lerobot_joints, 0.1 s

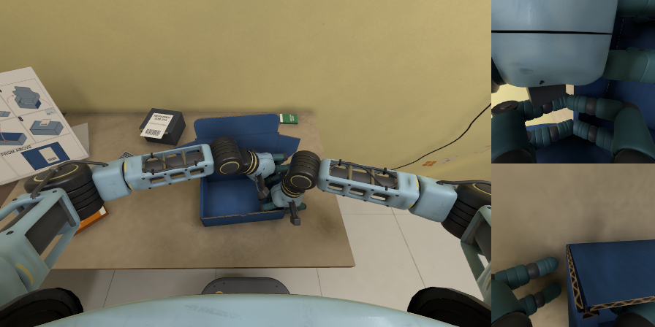R joints 51 44 -83 113 60 -75 -27, 362 -98 -5, -1 14 -99, -11 98 14, 31, tips 19 -24 108, 19 23 109, -19 23 109, -19 -22 108. L joints 56 25 -84 99 58 -40 -7, 446 -105 68, 22 -68 -70, -7 70 -71, 0, tips 18 0 104, 19 -9 107, -19 -4 107, -19 5 107. Torso joints 672. Base. Head 0 56. Camera 120 2 601, 56 0 -83, 0 -100 0
{"right_j1.pos": 51.2, "right_j2.pos": 43.6, "right_j3.pos": -83.0, "right_j4.pos": 113.3, "right_j5.pos": 59.8, "right_j6.pos": -75.2, "right_j7.pos": -26.6, "right_grip.pos": 28, "right_thumb_x.pos": 18.6, "right_thumb_y.pos": -23.6, "right_thumb_z.pos": 107.6, "right_index_x.pos": 18.6, "right_index_y.pos": 23.4, "right_index_z.pos": 108.7, "right_middle_x.pos": -18.6, "right_middle_y.pos": 23.4, "right_middle_z.pos": 108.9, "right_ring_x.pos": -18.6, "right_ring_y.pos": -22.3, "right_ring_z.pos": 107.9, "left_j1.pos": 56.0, "left_j2.pos": 25.0, "left_j3.pos": -83.9, "left_j4.pos": 98.6, "left_j5.pos": 57.6, "left_j6.pos": -40.2, "left_j7.pos": -7.1, "left_grip.pos": 0, "left_thumb_x.pos": 18.5, "left_thumb_y.pos": -0.5, "left_thumb_z.pos": 103.6, "left_index_x.pos": 18.6, "left_index_y.pos": -9.1, "left_index_z.pos": 107.5, "left_middle_x.pos": -18.6, "left_middle_y.pos": -4.0, "left_middle_z.pos": 107.0, "left_ring_x.pos": -18.6, "left_ring_y.pos": 5.4, "left_ring_z.pos": 106.6, "t1.pos": 672.3, "forward.pos": 0.0, "left.pos": 0.0, "turn_left.pos": 0.0, "pan.pos": -0.1, "tilt.pos": 55.9}

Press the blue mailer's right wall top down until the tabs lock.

{"right_j1.pos": 51.2, "right_j2.pos": 44.2, "right_j3.pos": -82.7, "right_j4.pos": 113.6, "right_j5.pos": 60.3, "right_j6.pos": -75.0, "right_j7.pos": -27.1, "right_grip.pos": 33, "right_thumb_x.pos": 18.5, "right_thumb_y.pos": -32.5, "right_thumb_z.pos": 111.6, "right_index_x.pos": 18.6, "right_index_y.pos": 25.5, "right_index_z.pos": 109.7, "right_middle_x.pos": -18.6, "right_middle_y.pos": 25.6, "right_middle_z.pos": 109.9, "right_ring_x.pos": -18.6, "right_ring_y.pos": -29.8, "right_ring_z.pos": 112.0, "left_j1.pos": 55.7, "left_j2.pos": 25.0, "left_j3.pos": -84.0, "left_j4.pos": 98.6, "left_j5.pos": 56.3, "left_j6.pos": -40.1, "left_j7.pos": -6.5, "left_grip.pos": 0, "left_thumb_x.pos": 18.5, "left_thumb_y.pos": -6.9, "left_thumb_z.pos": 99.9, "left_index_x.pos": 18.6, "left_index_y.pos": 10.3, "left_index_z.pos": 92.7, "left_middle_x.pos": -18.6, "left_middle_y.pos": 11.9, "left_middle_z.pos": 92.0, "left_ring_x.pos": -18.6, "left_ring_y.pos": -9.8, "left_ring_z.pos": 93.9, "t1.pos": 671.2, "forward.pos": 0.0, "left.pos": 0.1, "turn_left.pos": 0.0, "pan.pos": -0.2, "tilt.pos": 55.9}
